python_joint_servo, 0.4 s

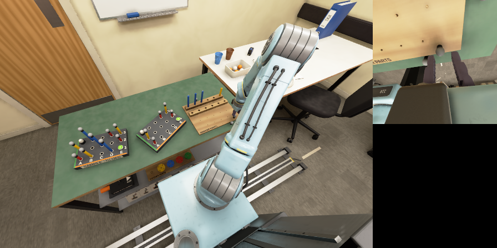R joints 57 39 11 116 -24 30 -42, 362 -344 55, 1 -1 -100, 1 -100 1, 30. Torso joints 480. Camera 5 154 698, 52 -25 -81, -43 -90 0
arm.servo_j([1.001, 0.687, 0.198, 2.026, -0.419, 0.515, -0.725])
arm.gripper.move(0.030)
torso.move(0.480)

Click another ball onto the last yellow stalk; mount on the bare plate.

arm.servo_j([0.986, 0.734, 0.176, 2.026, -0.419, 0.458, -0.698])
